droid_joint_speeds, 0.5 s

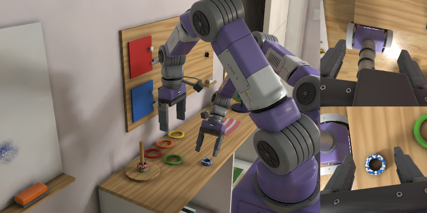R joints 31 56 -2 91 22 44 40, 433 -256 61, 0 59 -81, 100 1 0, 68. L joints -29 34 -4 102 -19 54 38, 429 13 302, 0 0 -100, 0 -100 0, 94. Torso joints 388. Camera -126 910 782, 52 -77 -37, -83 -55 -2

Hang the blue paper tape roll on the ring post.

[0.03, 0.09, 0.00, -0.06, 0.00, -0.02, -0.03, 0.27, 0.00, 0.00, 0.00, 0.00, 0.00, 0.00, 0.00, 0.00, 0.000]
